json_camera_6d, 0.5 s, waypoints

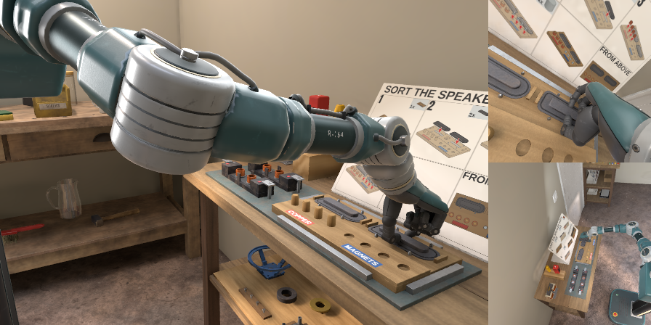R 279 140 642, -1 96 29, 91 -11 40, 7, tips 18 31 107, 20 62 109, 7 45 63, -10 43 56, -22 42 51. Base. Camera 334, 0 -96 -28
{"arm": {"position": [0.279, 0.140, 0.642], "rotation": [-0.414, -0.264, 0.871, 0.910, -0.114, 0.398], "gripper": 0.007, "thumb": [0.018, 0.031, 0.107], "index": [0.020, 0.062, 0.109], "middle": [0.007, 0.045, 0.063], "ring": [-0.010, 0.043, 0.056], "little": [-0.022, 0.042, 0.051]}, "base": [0.000, 0.000, 0.000]}

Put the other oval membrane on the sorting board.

{"arm": {"position": [0.279, 0.128, 0.639], "rotation": [-0.414, -0.264, 0.871, 0.910, -0.114, 0.398], "gripper": 0.017, "thumb": [0.017, 0.025, 0.107], "index": [0.019, 0.068, 0.108], "middle": [0.007, 0.043, 0.070], "ring": [-0.010, 0.040, 0.061], "little": [-0.022, 0.040, 0.054]}, "base": [0.000, 0.000, 0.000]}
